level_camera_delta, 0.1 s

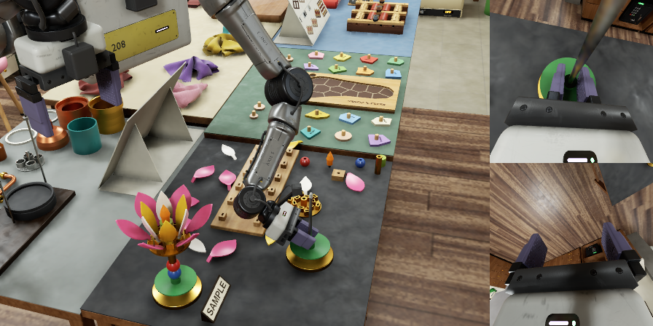R -235 326 636, 0 100 0, 68 0 74, 94. L 117 916 1033, 84 47 -27, -31 1 -95, 23. Base. Camera 975, -3 55 83, 100 5 0

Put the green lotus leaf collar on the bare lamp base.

R500500500 L500500500500500500523 B500500500
